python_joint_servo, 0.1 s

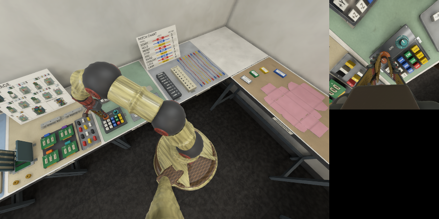R joints -27 30 30 75 0 45 74, 607 302 70, -1 0 -100, -73 -69 0, 22. Torso joints 264. Camera 29 157 885, 35 -28 -89, -62 -79 1
arm.servo_j([-0.479, 0.519, 0.525, 1.317, 0.005, 0.780, 1.290])
arm.gripper.move(0.022)
torso.move(0.264)

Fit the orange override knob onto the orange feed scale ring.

arm.servo_j([-0.479, 0.525, 0.527, 1.315, 0.004, 0.774, 1.290])
arm.gripper.move(0.037)
